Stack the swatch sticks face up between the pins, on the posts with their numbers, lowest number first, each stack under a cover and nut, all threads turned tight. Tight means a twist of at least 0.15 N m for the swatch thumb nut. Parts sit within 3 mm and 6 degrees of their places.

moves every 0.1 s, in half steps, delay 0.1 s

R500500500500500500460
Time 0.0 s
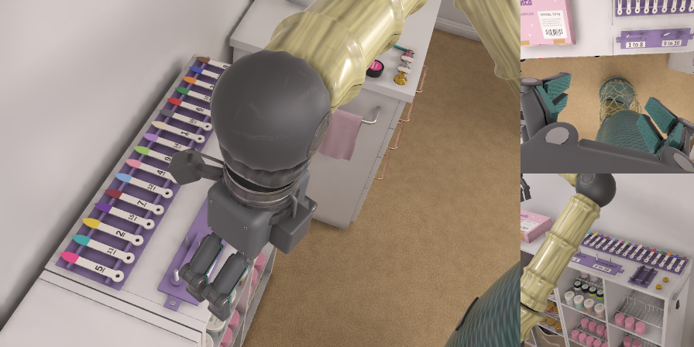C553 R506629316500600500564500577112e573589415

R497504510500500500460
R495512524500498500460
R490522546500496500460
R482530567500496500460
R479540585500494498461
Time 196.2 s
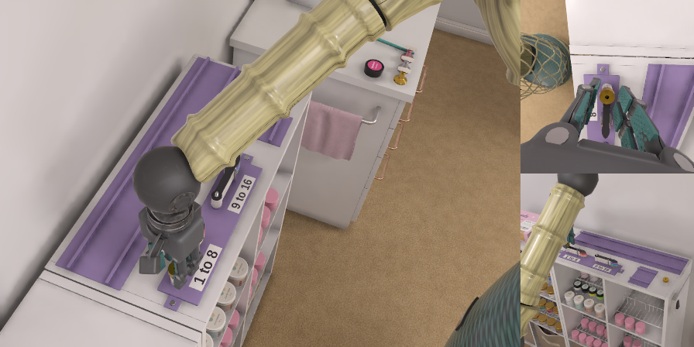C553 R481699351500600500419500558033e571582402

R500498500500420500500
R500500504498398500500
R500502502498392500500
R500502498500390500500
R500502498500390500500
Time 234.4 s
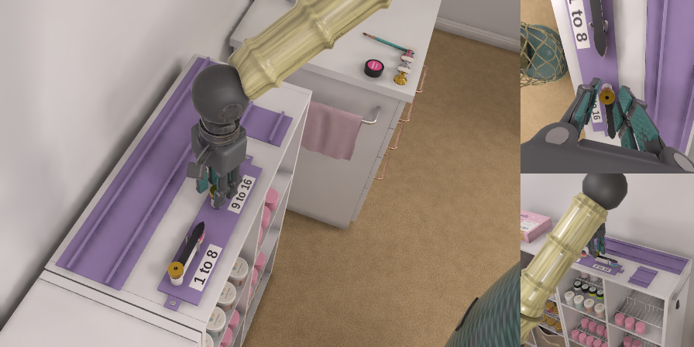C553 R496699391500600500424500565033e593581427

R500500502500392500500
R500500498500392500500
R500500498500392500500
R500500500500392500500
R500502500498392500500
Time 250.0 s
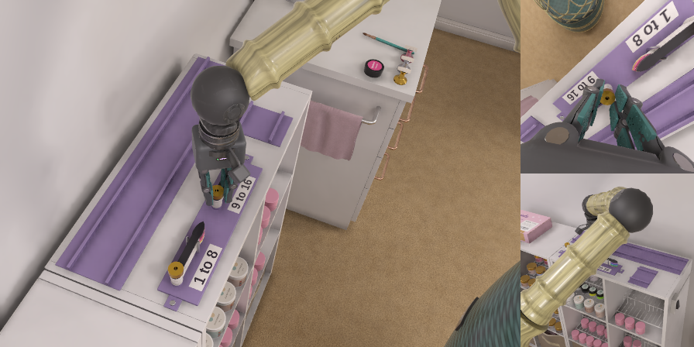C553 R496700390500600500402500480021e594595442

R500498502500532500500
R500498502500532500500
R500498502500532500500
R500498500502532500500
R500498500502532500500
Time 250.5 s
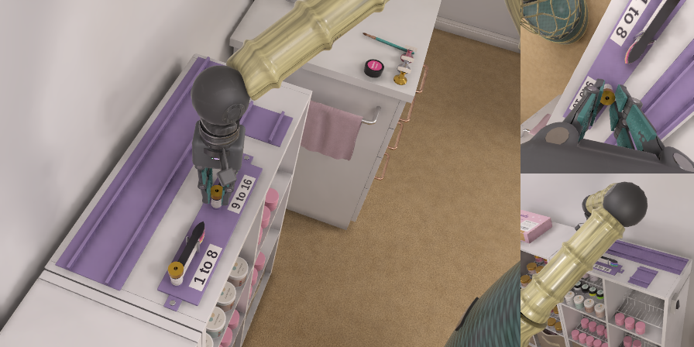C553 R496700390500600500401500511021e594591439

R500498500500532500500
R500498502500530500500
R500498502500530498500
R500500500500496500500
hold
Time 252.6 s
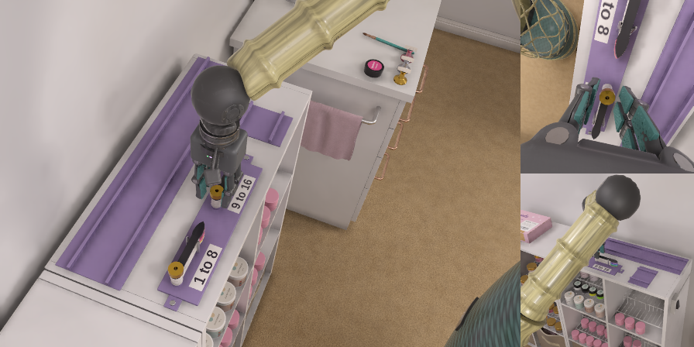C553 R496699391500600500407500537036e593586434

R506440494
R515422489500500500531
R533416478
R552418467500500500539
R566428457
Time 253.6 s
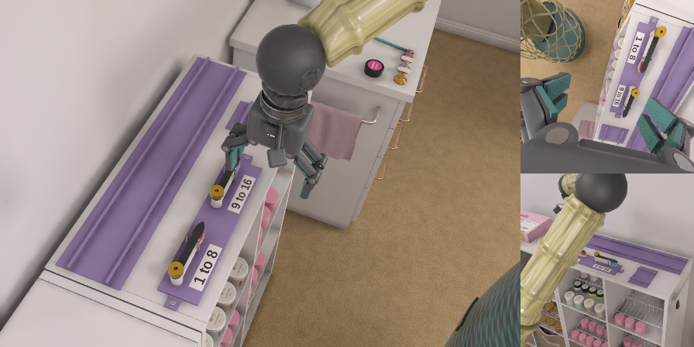C553 R519668376499600500407499537112e618568429

R515496489
hold
hold
hold
hold
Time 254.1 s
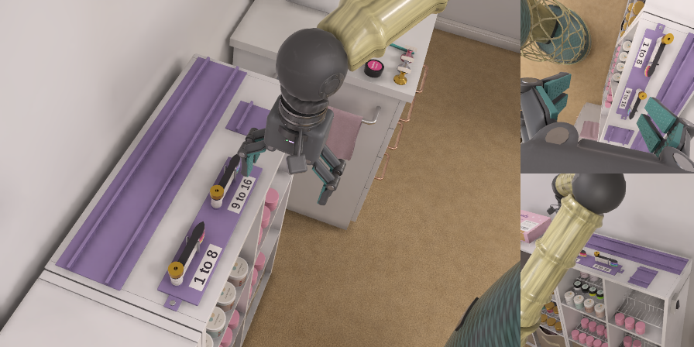C553 R523667373500600500407500538112e621567429

hold
hold
hold
hold
hold
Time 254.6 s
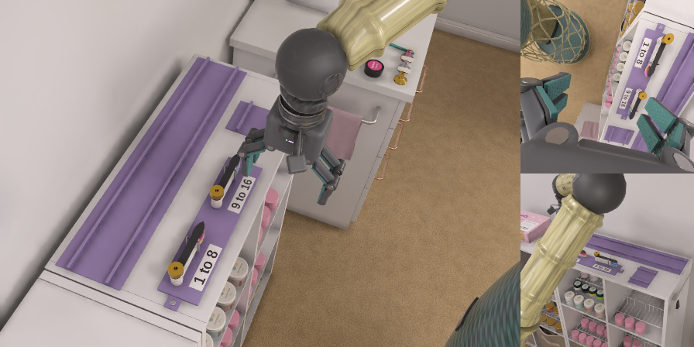C553 R523667373500600500407500538112e621567429

hold
hold
hold
hold
hold
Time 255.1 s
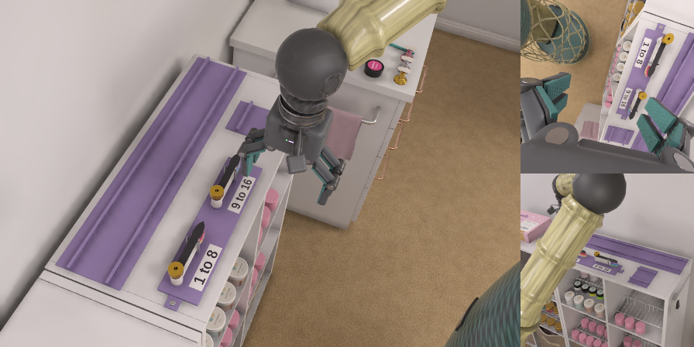C553 R523667373500600500407500538112e621567429

done
